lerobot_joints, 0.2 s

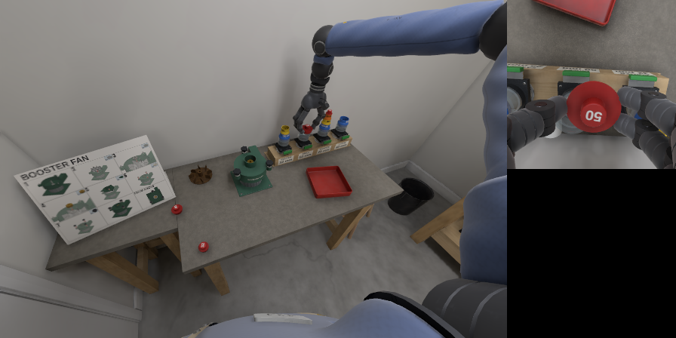R joints 112 43 -121 86 -74 17 30, 860 -396 1011, 0 1 -100, -20 98 1, 47, tips 0 -35 176, 15 35 178, -15 34 178. Torso joints 719. Base. Camera 137 -20 1535, 68 -11 -73, -16 -99 0
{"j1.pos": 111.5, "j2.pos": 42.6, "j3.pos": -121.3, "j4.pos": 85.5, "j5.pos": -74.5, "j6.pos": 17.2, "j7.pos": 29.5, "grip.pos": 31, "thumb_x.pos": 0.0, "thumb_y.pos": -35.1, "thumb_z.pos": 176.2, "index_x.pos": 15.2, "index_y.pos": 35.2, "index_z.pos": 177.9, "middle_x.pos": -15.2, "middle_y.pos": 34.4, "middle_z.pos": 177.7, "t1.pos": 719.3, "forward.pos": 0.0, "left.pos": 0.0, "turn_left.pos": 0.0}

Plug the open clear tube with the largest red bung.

{"j1.pos": 110.2, "j2.pos": 40.6, "j3.pos": -121.7, "j4.pos": 80.0, "j5.pos": -74.0, "j6.pos": 17.7, "j7.pos": 26.4, "grip.pos": 22, "thumb_x.pos": 0.0, "thumb_y.pos": -22.5, "thumb_z.pos": 172.8, "index_x.pos": 15.2, "index_y.pos": 24.1, "index_z.pos": 175.8, "middle_x.pos": -15.2, "middle_y.pos": 24.4, "middle_z.pos": 175.8, "t1.pos": 719.0, "forward.pos": 0.1, "left.pos": 0.0, "turn_left.pos": 0.0}
